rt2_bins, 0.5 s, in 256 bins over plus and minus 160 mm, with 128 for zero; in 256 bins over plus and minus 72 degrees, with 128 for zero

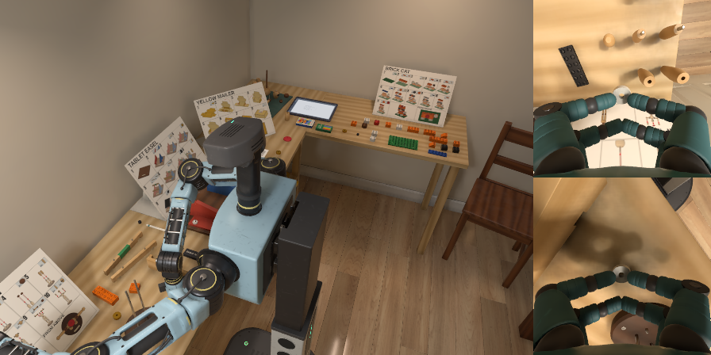R 296 78 17, 0 0 -100, -69 72 0, 11, tips 19 -14 108, 19 13 108, -19 5 108, -19 -6 108. L 482 507 122, 0 0 -100, 11 99 0, 11, tips 19 13 108, 19 -14 108, -19 -5 108, -19 5 108. Base. Camera -246 686 1212, 27 -73 -64, -93 -35 1

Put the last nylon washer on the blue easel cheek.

0 131 125 207 128 128 123 255 128 128 128 128 128 128 128 128 128 128 128 128 133 56 126 128 128 168 255 128 128 128 128 128 128 128 128 128 128 128 128 128 128 128
